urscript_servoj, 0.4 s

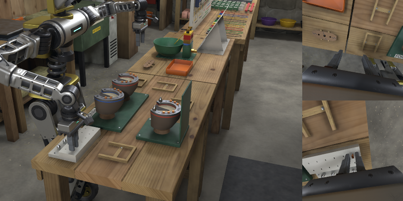R joints 73 96 -93 109 -95 71 16, 308 -476 916, 0 0 -100, -5 -100 0, 17. L joints 136 95 -122 125 -85 103 28, 300 390 1063, 0 0 -100, -7 -100 0, 60. Torso joints 465. Base. Camera 864 -1457 1653, -23 87 -44, 96 27 2
servoj([1.2807, 1.6709, -1.6273, 1.8953, -1.6567, 1.2366, 0.2843]) # right
rq_move(216) # right
servoj([2.3748, 1.6580, -2.1379, 2.1841, -1.4887, 1.8007, 0.4836]) # left
rq_move(117) # left
set_torso([0.465])
set_base([0.000, 0.000, 0.0000])

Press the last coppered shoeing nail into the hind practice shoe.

servoj([1.2836, 1.6746, -1.6202, 1.8989, -1.6538, 1.2459, 0.2901]) # right
rq_move(255) # right
